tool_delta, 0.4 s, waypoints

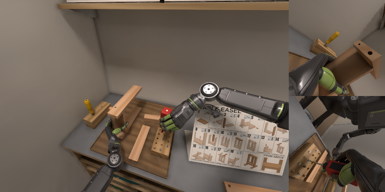R 104 432 352, -57 73 38, -47 9 -88, 36, tips 15 21 124, 21 72 125, 4 71 125, -13 69 121, -28 68 109. L -148 534 451, 40 -1 92, 92 0 -40, 86, tips 15 5 124, 21 -103 125, 4 -89 127, -13 -93 123, -29 -96 107. Base. Head -13 38. Camera 633, 0 61 79, 100 0 0

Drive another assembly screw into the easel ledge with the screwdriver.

R500500500500500500485t502540485i499477493m501489496r500493498l500498500 L500500500500500500485t499447497i500521504m500513498r501508500l500507503 B500500500
